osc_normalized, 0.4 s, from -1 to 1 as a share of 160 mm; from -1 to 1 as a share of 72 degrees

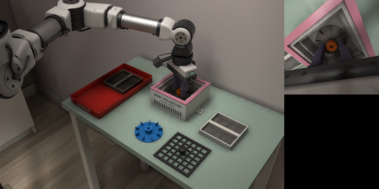R 768 -89 53, 0 1 -100, 20 98 1, 35. Base. Camera 169 -662 674, 48 63 -61, 78 -63 -5

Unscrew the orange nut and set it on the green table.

[0.000, 0.000, 0.000, 0.000, 0.000, 0.000, 1.00, 0.000, 0.000, 0.000]
